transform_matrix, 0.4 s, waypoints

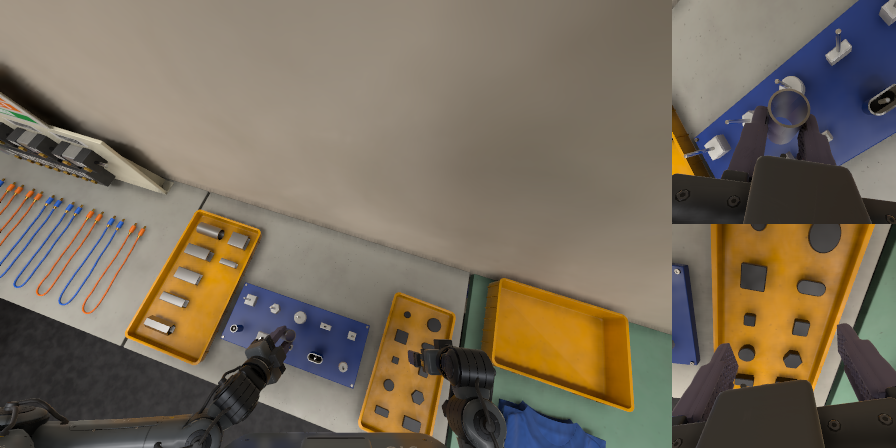R 140 -249 173, 0 0 -100, 0 -100 0, 94. L 187 144 158, 50 -25 -83, -83 -41 -38, 31. Base. Head 0 69. Camera 216 0 940, 36 0 -93, 0 -100 0
right matrix: 1.000 0.000 0.001 0.140 0.000 -1.000 0.000 -0.249 0.001 0.000 -1.000 0.173; gripper: 0.094
left matrix: 0.242 -0.832 0.499 0.187 -0.878 -0.407 -0.253 0.144 0.413 -0.377 -0.829 0.158; gripper: 0.031
base: 0.000 0.000 0.000
head: -0.001 1.201

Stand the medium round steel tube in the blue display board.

right matrix: 1.000 0.000 0.000 0.140 0.000 -1.000 0.001 -0.250 0.000 -0.001 -1.000 0.173
left matrix: 0.436 -0.662 0.610 0.115 -0.596 -0.720 -0.356 0.028 0.675 -0.208 -0.708 0.160; gripper: 0.000
